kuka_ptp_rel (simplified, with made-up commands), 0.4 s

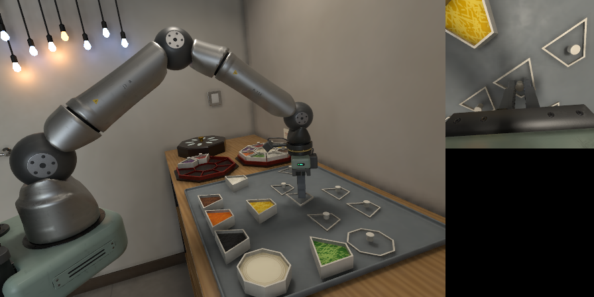R joints 27 53 -23 82 24 50 13, 493 -404 862, 0 0 -100, 95 32 0, 14. Torso joints 538. Camera -183 -610 1208, 80 54 -26, 53 -84 -12

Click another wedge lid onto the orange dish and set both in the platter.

PTP_REL {A1 -2.30, A2 -8.26, A3 -1.17, A4 10.24, A5 -1.32, A6 -1.93, A7 -0.69}
GRIP(0.3)
